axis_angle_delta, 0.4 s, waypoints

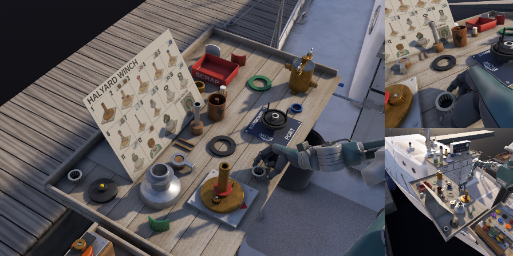R 497 -188 24, 32 66 -68, 90 -43 1, 27, tips 15 16 124, 15 74 125, 6 43 74, -10 40 66, -22 39 60. Base. Camera 7 580 1094, 50 -49 -71, -69 -72 1

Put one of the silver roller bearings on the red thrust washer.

position: 0.0 0.0 -0.3; rotation: -0.93 0.31 0.20 0.1; gripper: 0.9; thumb: 0.1 1.1 -0.1; index: 0.1 -1.1 -0.2; middle: 0.0 0.0 -0.3; ring: 0.0 0.0 -0.2; little: 0.1 0.0 -0.2
base: 0.0 0.0 0.0
